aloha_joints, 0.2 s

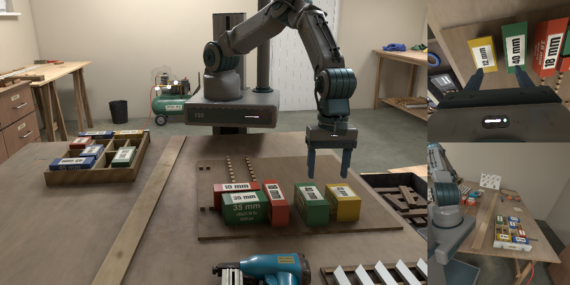R joints -51 60 -29 72 30 57 7, 576 366 107, -1 -1 -100, 19 -98 1, 70. Torso joints 588. Base. Camera 1426 271 485, -92 -21 -34, -21 98 -3
[-0.897, 1.046, -0.510, 1.253, 0.527, 0.989, 0.117, 0.64, 0.588, 0.000, 0.000, 0.000]

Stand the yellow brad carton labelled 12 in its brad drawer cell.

[-0.883, 1.113, -0.493, 1.092, 0.509, 1.054, 0.133, 0.64, 0.588, 0.000, 0.000, 0.000]
